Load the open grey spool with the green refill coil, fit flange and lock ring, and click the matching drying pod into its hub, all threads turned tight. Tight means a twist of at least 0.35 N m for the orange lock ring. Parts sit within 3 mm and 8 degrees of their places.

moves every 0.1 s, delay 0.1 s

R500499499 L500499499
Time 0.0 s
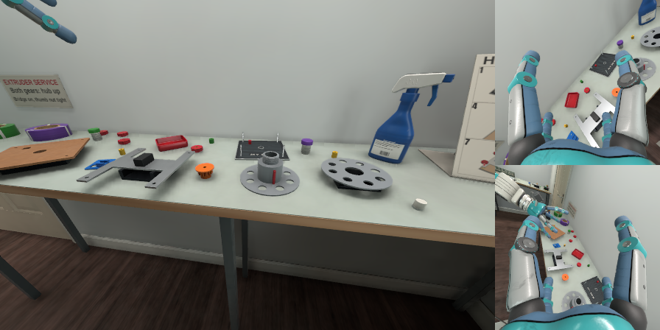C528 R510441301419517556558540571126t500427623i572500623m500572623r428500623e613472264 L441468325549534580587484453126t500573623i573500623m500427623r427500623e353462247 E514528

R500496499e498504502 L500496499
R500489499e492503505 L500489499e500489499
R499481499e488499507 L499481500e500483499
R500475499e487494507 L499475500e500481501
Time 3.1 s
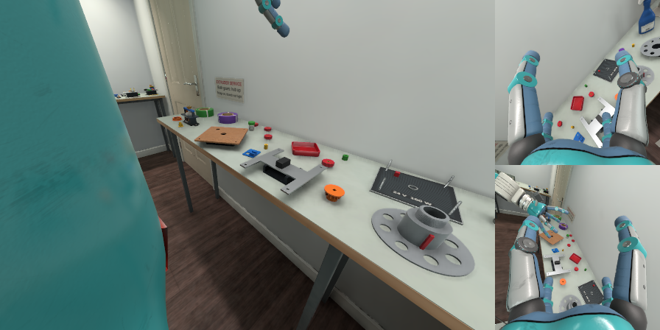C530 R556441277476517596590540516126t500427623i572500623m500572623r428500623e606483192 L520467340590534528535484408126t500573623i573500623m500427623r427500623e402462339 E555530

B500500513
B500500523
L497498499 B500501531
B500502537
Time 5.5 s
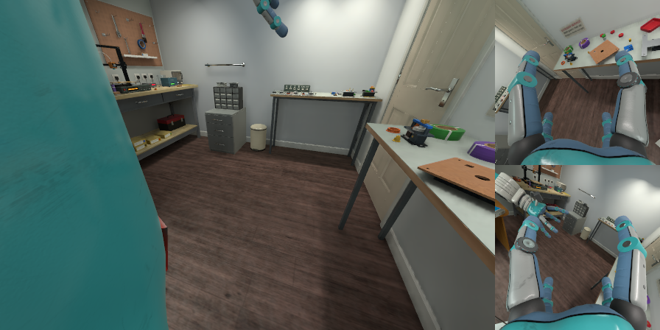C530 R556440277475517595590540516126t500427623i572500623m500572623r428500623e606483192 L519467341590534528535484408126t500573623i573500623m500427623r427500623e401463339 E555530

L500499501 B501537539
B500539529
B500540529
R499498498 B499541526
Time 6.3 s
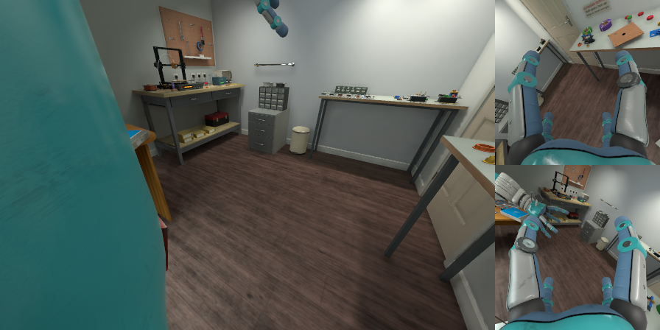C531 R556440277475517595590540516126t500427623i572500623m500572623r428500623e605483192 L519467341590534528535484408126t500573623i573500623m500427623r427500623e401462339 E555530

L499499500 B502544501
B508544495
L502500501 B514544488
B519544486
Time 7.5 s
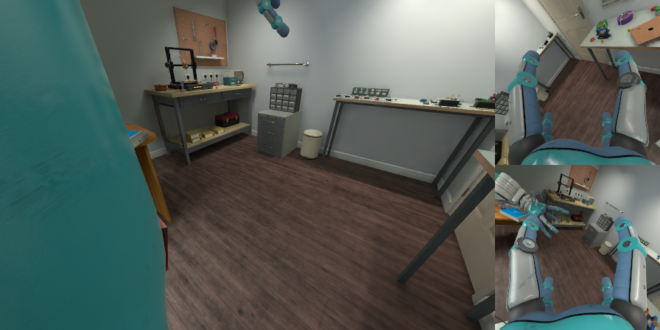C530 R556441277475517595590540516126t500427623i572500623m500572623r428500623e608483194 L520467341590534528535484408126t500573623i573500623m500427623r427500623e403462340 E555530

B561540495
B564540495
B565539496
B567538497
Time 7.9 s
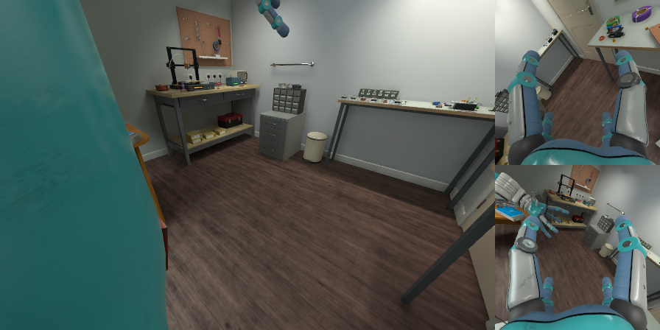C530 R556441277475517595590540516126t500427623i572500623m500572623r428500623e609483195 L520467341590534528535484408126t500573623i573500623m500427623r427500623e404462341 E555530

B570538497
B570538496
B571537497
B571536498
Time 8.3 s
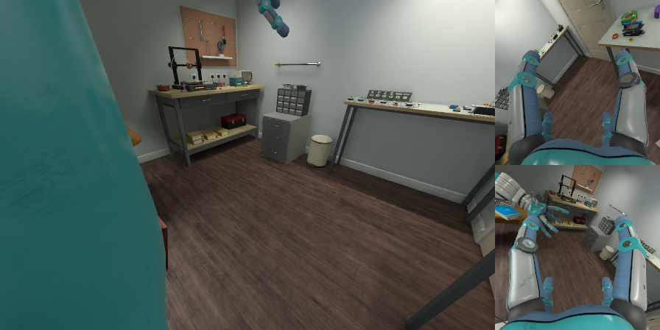C530 R556441277475517595590540516126t500427623i572500623m500572623r428500623e605483192 L520467341590534528535484408126t500573623i573500623m500427623r427500623e402462339 E555530

B570536497
B569536496
B569535496
B567535495
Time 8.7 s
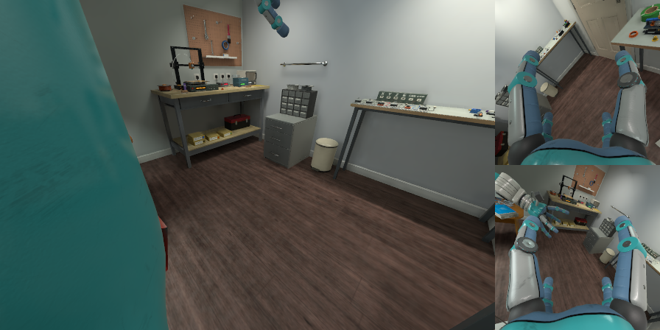C530 R556441277475517595590540516126t500427623i572500623m500572623r428500623e605483192 L520467341590534528535484408126t500573623i573500623m500427623r427500623e402462339 E555530

B564534495
B561534494
B558534494
B554533493
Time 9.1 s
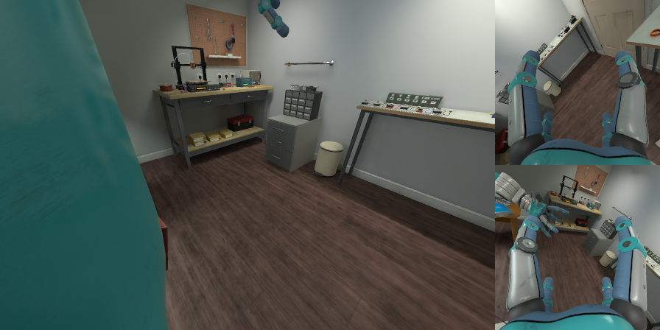C531 R556441277475517595590540516126t500427623i572500623m500572623r428500623e605483192 L520467341590534528535484408126t500573623i573500623m500427623r427500623e401462339 E555530

B551533491
B546533490
B542533490
B538533488
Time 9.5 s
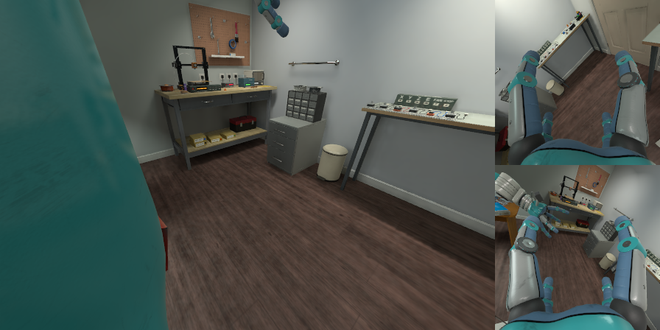C531 R556441277475517595590540516126t500427623i572500623m500572623r428500623e607483194 L520467341590535528535484408126t500573623i573500623m500427623r427500623e403462340 E555530

B533533487
R499498499500501500500 B528532486
B523532484
B518533483
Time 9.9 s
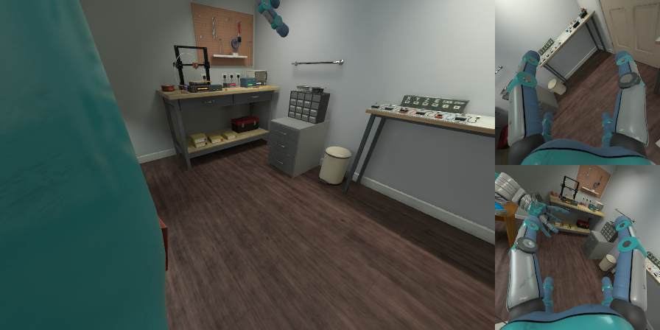C531 R556441277476517596590541516126t500427623i572500623m500572623r428500623e605483192 L519467340590535528535484408126t500573623i573500623m500427623r427500623e401462338 E555530

B513533481
B507533480
hold
hold
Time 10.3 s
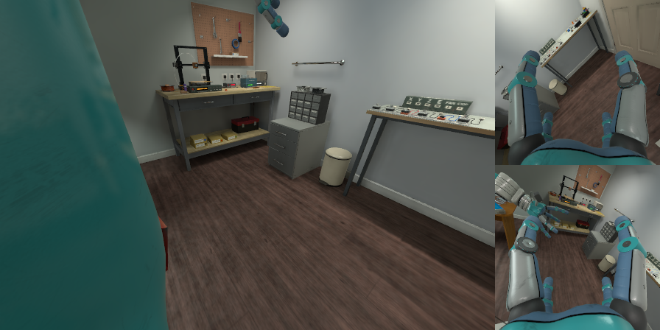C531 R556440277476517596590540515126t500427623i572500623m500572623r428500623e605483190 L519467340590534528535484408126t500573623i573500623m500427623r427500623e403462340 E555530

hold
hold
hold
hold
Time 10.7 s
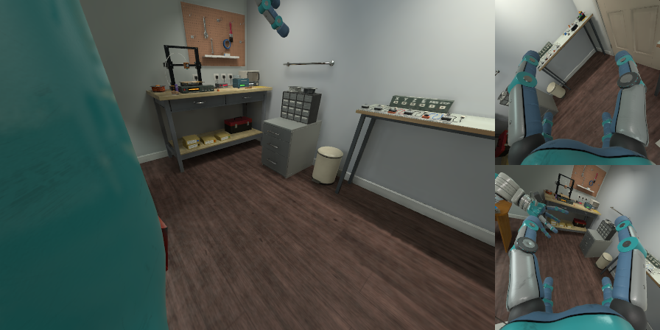C530 R556440277476517596590540515126t500427623i572500623m500572623r428500623e606483192 L520467341590534528535484408126t500573623i573500623m500427623r427500623e402462339 E555530

hold
hold
hold
hold
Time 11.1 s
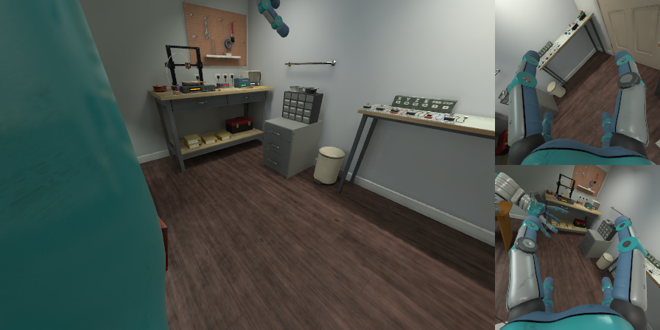C530 R556440277476517596590540515126t500427623i572500623m500572623r428500623e606483192 L520467341590534528535484408126t500573623i573500623m500427623r427500623e402462339 E555530

B500500500 E496500
E480500
E454500
E423500
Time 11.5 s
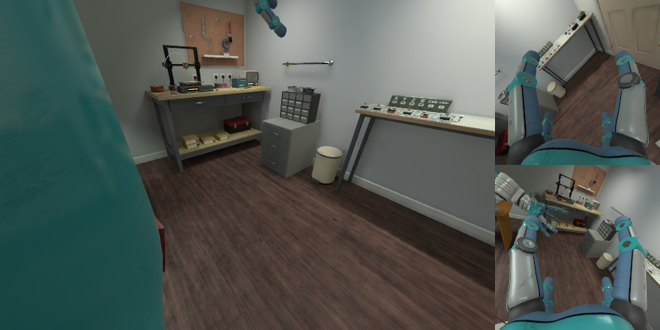C530 R555440278474517595590540517126t500427623i572500623m500572623r428500623e606483195 L517467341589534530537484409126t500573623i573500623m500427623r427500623e399462336 E554530

E393500
E369500
E352500
E343500
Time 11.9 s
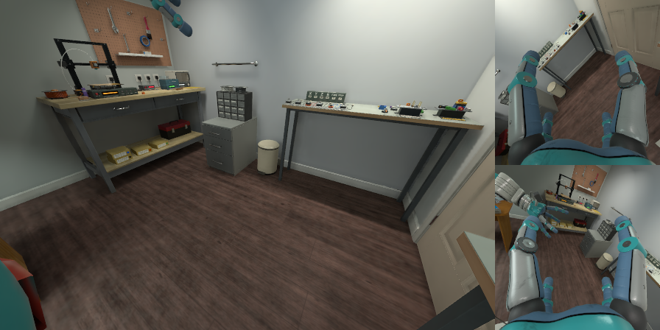C530 R530440296438517577575540552126t500427623i572500623m500572623r428500623e611483240 L470467338569534563571484431126t500573623i573500623m500427623r427500623e364462287 E530530

E343500
E353500
E371500
L500499499 E396500
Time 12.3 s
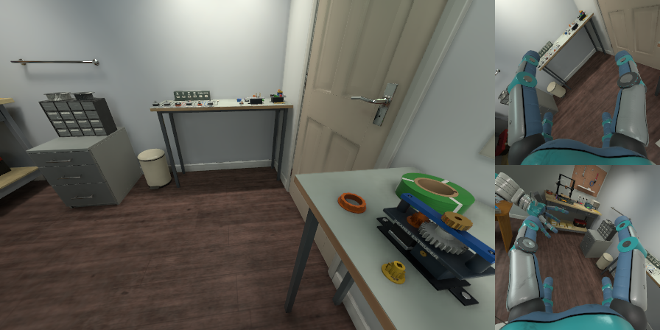C530 R480440299404517521526540588126t500427623i572500623m500572623r428500623e578483307 L407467294514534593598484491126t500573623i573500623m500427623r427500623e357462188 E491530

E427500
hold
hold
hold
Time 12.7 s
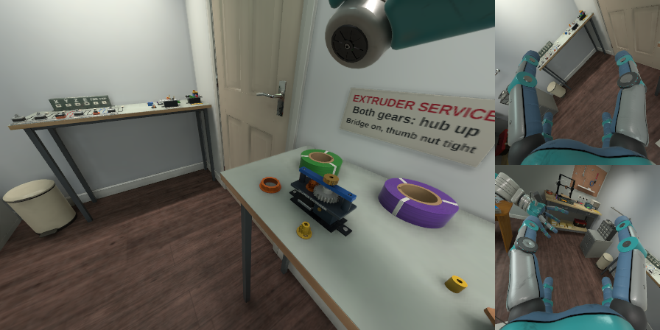C530 R455440287403517484492540591126t500427623i572500623m500572623r428500623e543483330 L389467255479534591595484528126t500573623i573500623m500427623r427500623e382462137 E469530

hold
hold
hold
hold
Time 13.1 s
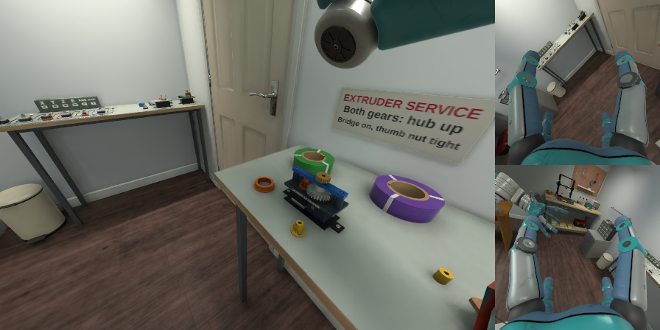C530 R454440286403517482490540591126t500427623i572500623m500572623r428500623e541483330 L388467253477534591594484530126t500573623i573500623m500427623r427500623e384462135 E468530

Rt500499500i501500500m500501500r499500500
Rt500492496i508500496m500508496r492500496
Rt500481489i519500489m500519489r481500489
Rt500473480i528500480m500528480r472500480
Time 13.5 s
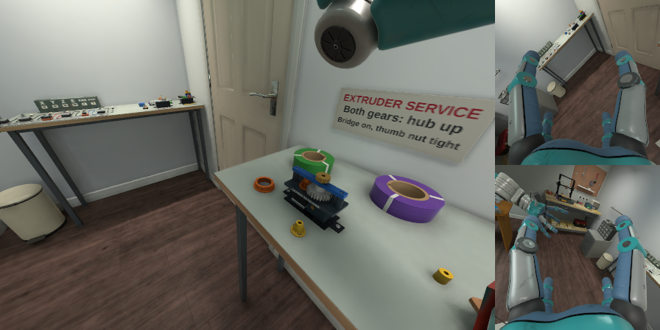C530 R454440286403517482490540591126t500426623i574500623m500574623r426500623e541483330 L388467253477534591594484530126t500573623i573500623m500427623r427500623e384462135 E468530

Rt500475480i526500479m500526479r474500479
Ri517500484m500517484r483500484
hold
Rt500497496
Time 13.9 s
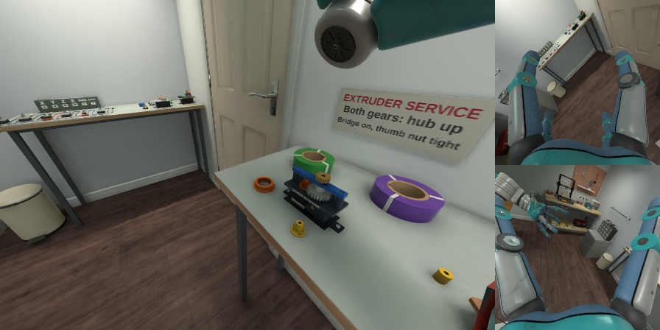C530 R454440286403517482490540591126t500398603i602500603m500602603r398500603e541483330 L388467253477534591594484530126t500573623i573500623m500427623r427500623e384462135 E468530

hold
R502500500t500503504i494500506m500494506r506500506
R505503503502500498500t500511509i487500511m500487511r513500511
R509507507504500495500i489500509m500489509r511500509
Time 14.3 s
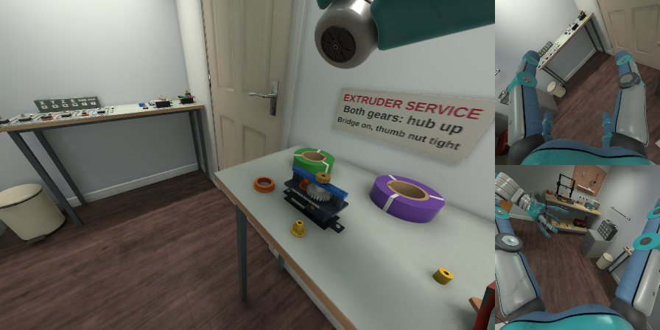C530 R454441286403517482490540591126t500396600i603500601m500603601r397500601e542483331 L388467253477534591594484530126t500573623i573500623m500427623r427500623e384462135 E468530

R515512512506500493500t500511508i495500503m500495503r505500503
R520518516508500491500t500509506i501500498m500501498r499500498
R525523521510500487500t500508506i503500496m500503496r497500496
R528526524512500486500t500505504i515500486m500515486r485500486
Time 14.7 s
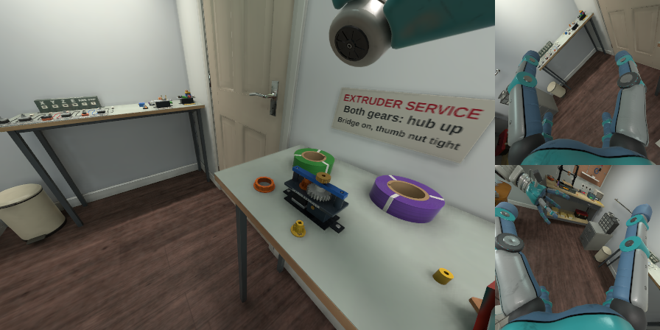C530 R460447291405528484494533594126t500409611i590500614m500590614r410500614e550482333 L388467253477534591594484530126t500573623i573500623m500427623r427500623e384462135 E468530

R529528525512501485500t500504503
R530529525512501484500t500505503i506500495m500506495r494500495
R530528525513500485500t500501500i503500496m500503496r497500496
R529528526513500485500t500501501i492500506m500492506r508500506
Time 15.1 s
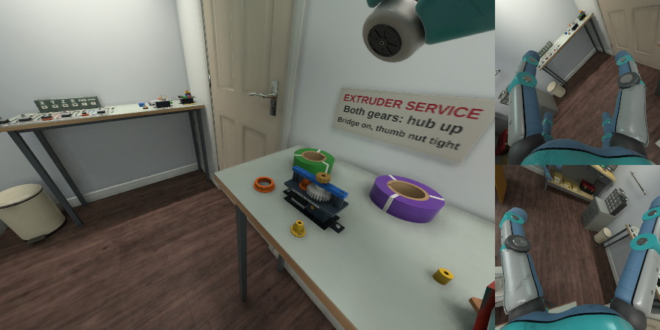C530 R471458301413548491500518598126t500415615i601500604m500601604r399500604e565480334 L388467253477534591594484530126t500573623i573500623m500427623r427500623e383462135 E468530

R529529526512500484500i493500505m500493505r507500505
R529529525512501484500i495500503m500495503r505500503
R529529525513501485500i500500499m500500499r500500499
R529529525513500485500i502500497m500502497r498500497
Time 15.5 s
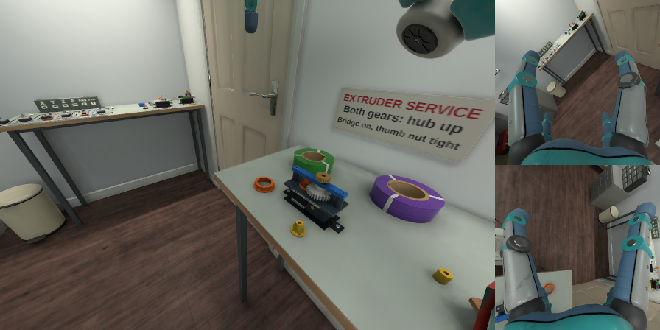C530 R486474314429570504502496600126t500417617i591500613m500591613r409500613e578479333 L388467253477534591594484530126t500573623i573500623m500427623r427500623e383462135 E468530

R529529525512500485500t500503501i507500494m500507494r493500494
R529529525512501485500t500517507i495500504m500495504r505500504
R529529525513501484500t500532510i474500514m500474514r526500514
R529529525512500485500t500495498i511500490m500511490r489500490
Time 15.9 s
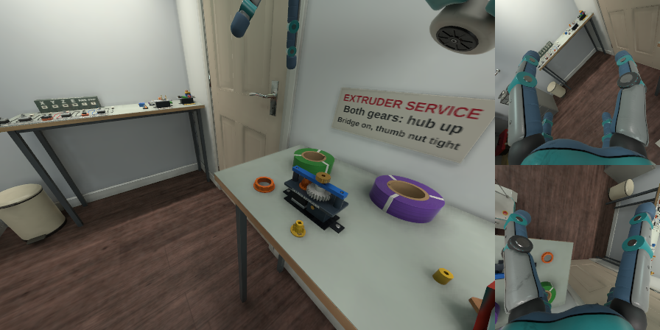C530 R499488326446582519499477597126t500421619i592500612m500592612r408500612e589478330 L388467253477534591594484530126t500573623i573500623m500427623r427500623e383462135 E468530

R529530526510500486500i508500493m500508493r492500493
R530530526508499486500i505500495m500505495r495500495
R530530526506498487500t500491494i482500509m500482509r518500509
R530530527504498488500t500490492i498500500m500498500r502500500
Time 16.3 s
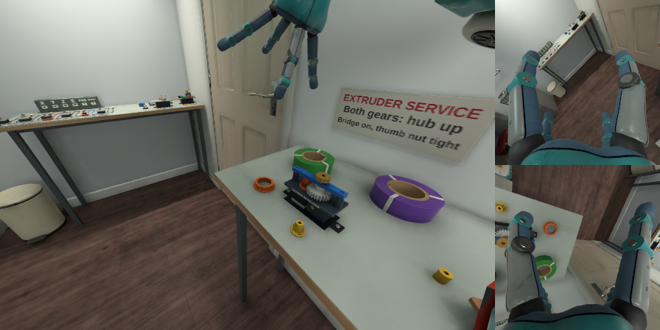C530 R513502338465588532491463593126t500418618i592500613m500592613r408500613e599478326 L388467253477534591594484530126t500573623i573500623m500427623r427500623e383462135 E468530

R530531527501497489500t500500499i508500493m500508493r492500493
R530530527499496491500t500502502i504500497m500504497r496500497
R531531528496496491500t500509505i484500507m500484507r516500507
R531531528494495491500t500499500i498500501m500498501r503500501
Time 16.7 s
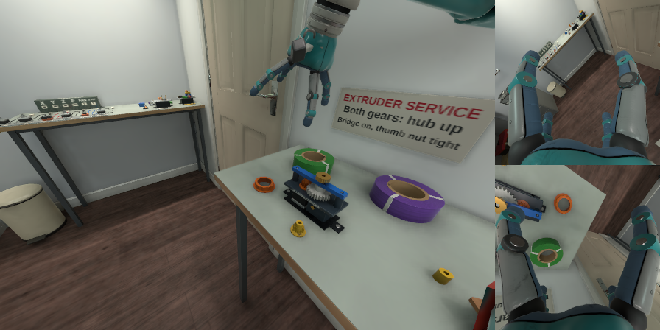C530 R526516350478592533481463591126t500414615i589500613m500589613r411500613e608479321 L388467253477534591594484530126t500573623i573500623m500427623r427500623e384462135 E468530

R530530527492495493500t500500501i499500501m500499501r501500501
R531531527491495493500t500498500
R531530528491494493500
R531530528490494493500
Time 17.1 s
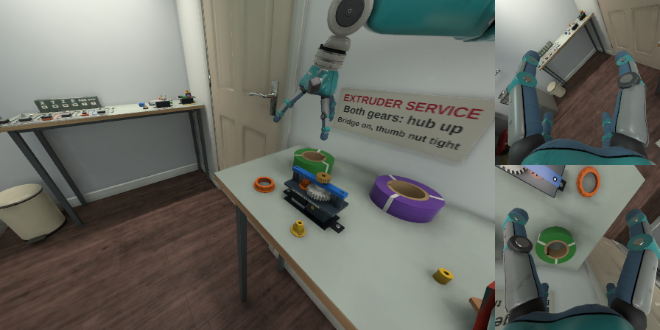C530 R540530362488597520470477593126t500416617i584500616m500584616r416500616e611481319 L388467253477534591594484530126t500573623i573500623m500427623r427500623e383462135 E468530

R530530527490495493500
R527531525491495494500
R521531519493496495500
R514530512495497497500
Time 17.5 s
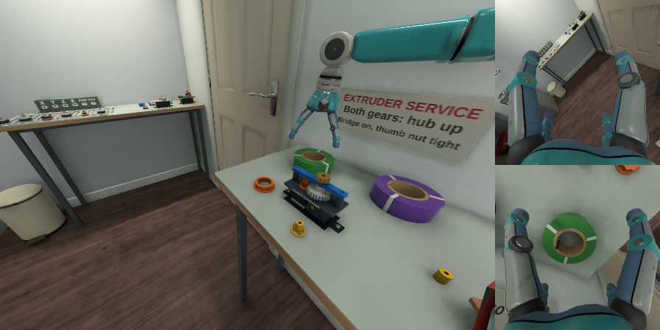C530 R553544374497600504461495592126t500416617i584500616m500584616r416500616e606486321 L388467253477534591594484530126t500573623i573500623m500427623r427500623e384462135 E468530

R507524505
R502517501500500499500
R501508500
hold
